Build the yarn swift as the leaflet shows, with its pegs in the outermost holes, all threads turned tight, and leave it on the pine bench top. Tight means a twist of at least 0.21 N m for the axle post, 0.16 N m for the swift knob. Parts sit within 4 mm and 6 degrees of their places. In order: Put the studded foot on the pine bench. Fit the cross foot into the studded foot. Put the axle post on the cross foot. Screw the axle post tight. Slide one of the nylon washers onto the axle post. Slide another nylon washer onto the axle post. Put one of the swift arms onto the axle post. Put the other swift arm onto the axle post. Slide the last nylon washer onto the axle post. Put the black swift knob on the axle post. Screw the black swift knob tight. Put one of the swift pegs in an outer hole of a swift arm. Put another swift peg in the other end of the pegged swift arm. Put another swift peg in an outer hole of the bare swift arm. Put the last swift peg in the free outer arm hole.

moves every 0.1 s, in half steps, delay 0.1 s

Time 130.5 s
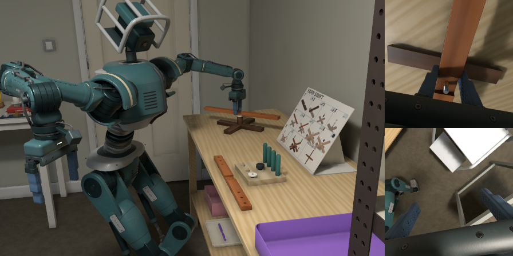C517 R420600451500600500464501407110e377546513 L557648764500600500559500581036e486572748

hold
L500500500
hold
L500502500500500500522
hold
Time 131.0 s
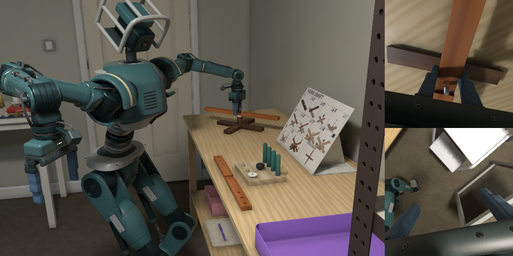C517 R420600451500600501464501407110e377546513 L557649764500600500559500581036e486572748

hold
hold
hold
hold
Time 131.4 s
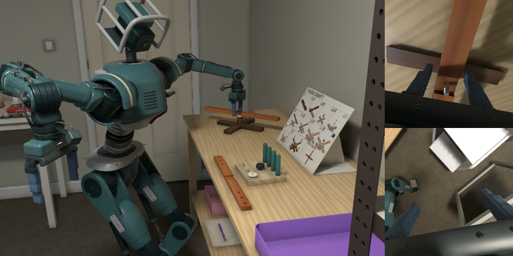C517 R420600451500600501464501407110e377546513 L557649764500600500559500581058e486572748

hold
hold
R523508517500506500500 L500492500
R548520536500512500500 L500484500
R576530555500518500500 L500474500
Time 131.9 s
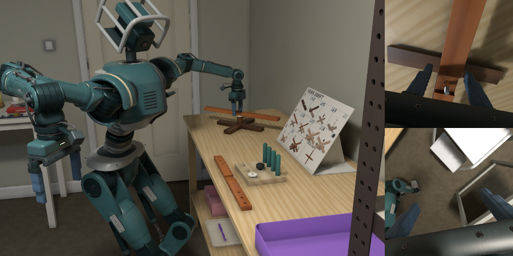C517 R422602453500600501462501408110e377546513 L557648764500600500559500581058e486572748

R594536566500522500500 L500464500
R603542575500524500500 L501436502
R603542575500524500460 L500408500
R602542573501526497460 L500394500
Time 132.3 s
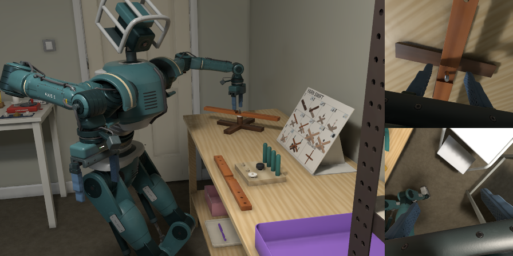C517 R441609467499600500448500415110e380546511 L557637764500600500559500581058e485571749

R603542575501526497460 L498398501
R602540573502524499468 L498438501
R602540573500524500500
R592538567500522500500
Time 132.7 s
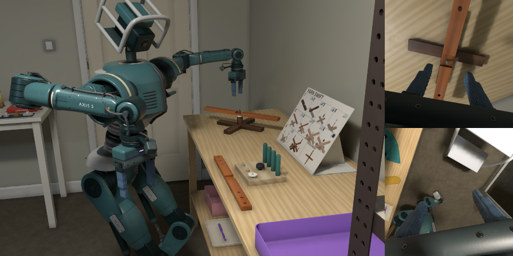C517 R463618482500600500434500425078e389552502 L557620764500600500559500581058e483570749

R578532558501520497500
R576532555501520497500e578662468
R586536561500522500500e606664482
R602540573500524500500e624624495
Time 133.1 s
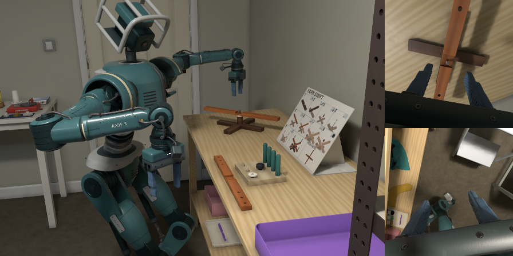C517 R480625494500600500423500436068e403579492 L557621764500600500559500581058e483570749

R604540576500524500500e619568503
R601540576500524500500e610534507 L500500500
R603542575499526498500e611520514
R603542575499526498500e608526524
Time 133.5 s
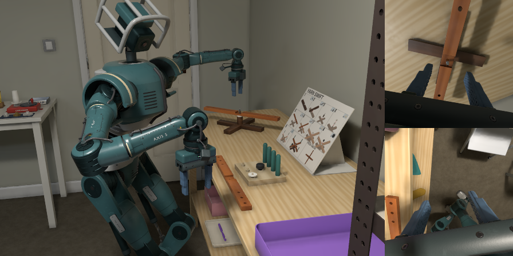C517 R501633510499600500413499451068e428597492 L557621764500600500559500581058e483570749

R601542576501524497500
R601542576502524499500
R603542575502526499500
R600544574500526500500
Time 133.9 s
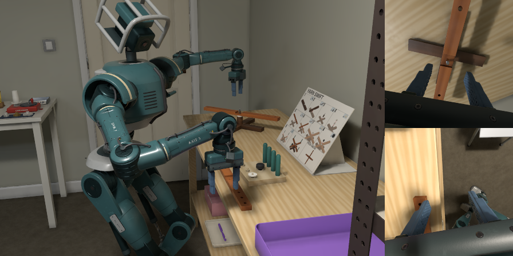C517 R522641525499600500406499467068e451603499 L557621764500600500559500581058e483570749

R597550573499526498500
R585554562501522497500
R551560536
R521554514
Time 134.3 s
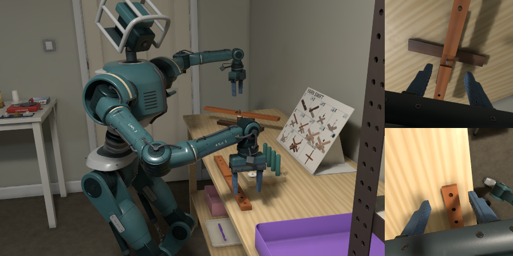C517 R541651539499600500401499483068e470608513 L557621764500600500559500581058e483570749

R503534501
hold
hold
hold
R486512503500502500488
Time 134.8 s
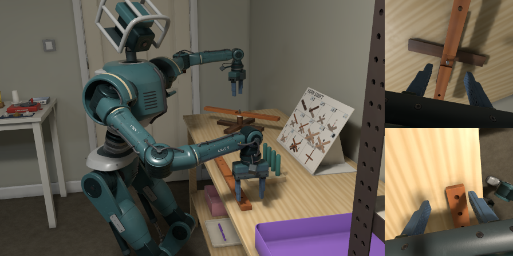C517 R542657540500600500401500483068e471611516 L557621764500600500559500581058e483570749

R472526508500504500500e478512489
R476540506e480514492
R490542503
R497530499
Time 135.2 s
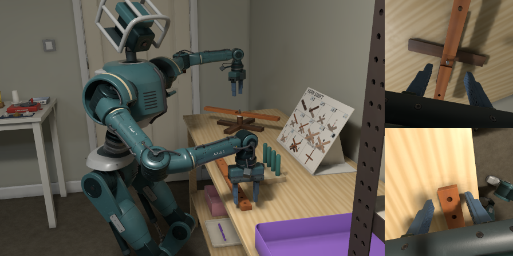C517 R539662541500600500401500485056e468613515 L557621764500600500559500581058e483569749

hold
R500500500
R500498500500500500460
R500500500500500500460
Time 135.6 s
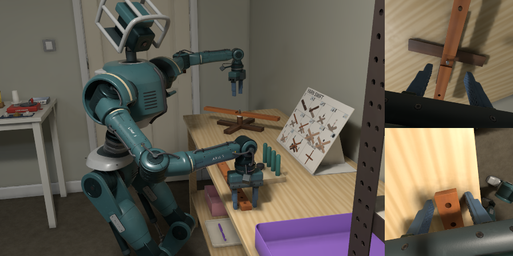C517 R538666541500600500401500485056e468614515 L557621764500600500559500581058e483569749

R500500500500500500460
R500500500500500500460
R500500500500500500464
hold
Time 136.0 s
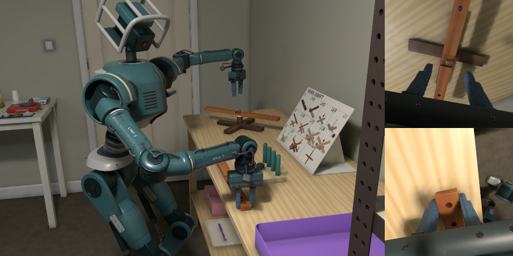C517 R538666541500600500401500485036e468614515 L557621764500600500559500581058e483569749

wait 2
R506498472
R510496443
R512496424500502500500
R510498434500502500524
